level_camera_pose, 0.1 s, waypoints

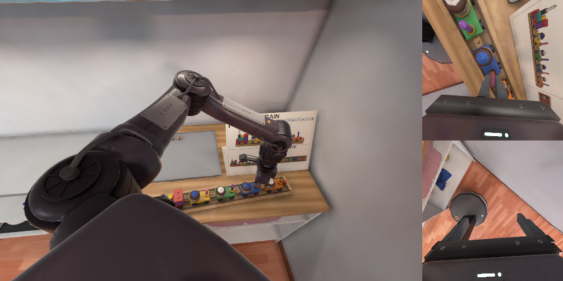R 407 449 -167, 0 100 0, 74 0 -67, 110. L 201 633 330, 0 100 0, 33 0 94, 11. Base. Head 42 48. Camera 721, 0 74 67, 100 0 0
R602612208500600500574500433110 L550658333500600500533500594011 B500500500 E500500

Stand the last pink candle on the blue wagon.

L550661333500600500532500595007 B500500499 E497501
